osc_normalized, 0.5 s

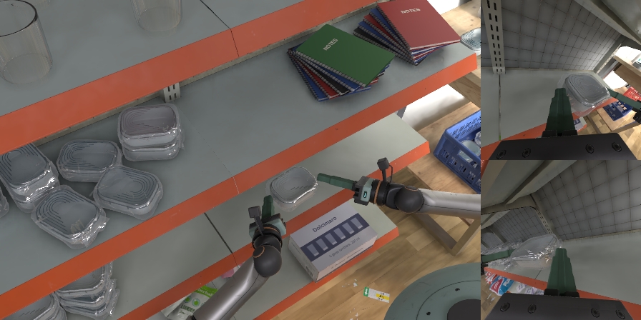R 523 -178 834, 84 51 -18, 36 -78 -51, 0. L 535 -7 841, 74 -56 -37, -38 -81 45, 0. Camera 19 411 1847, 52 -34 -78, -54 -84 0

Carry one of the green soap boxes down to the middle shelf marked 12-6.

[0.193, -0.590, -0.345, -0.003, 0.005, -0.102, 1.00, 0.249, -0.592, -0.349, 0.009, 0.001, -0.099, 0.98]
